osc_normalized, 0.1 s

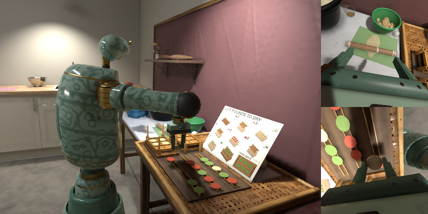R 403 -198 145, -2 -1 -100, -100 0 2, 42. L 461 403 203, 77 4 -64, 5 -100 -1, 110. Base. Camera -45 -1102 563, 35 91 -21, 93 -35 3

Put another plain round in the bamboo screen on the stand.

[0.022, 0.123, 0.073, 0.000, 0.000, 0.000, 0.25, 0.000, 0.000, 0.000, 0.000, 0.000, 0.000, -1.00, 0.000, 0.000, 0.000]
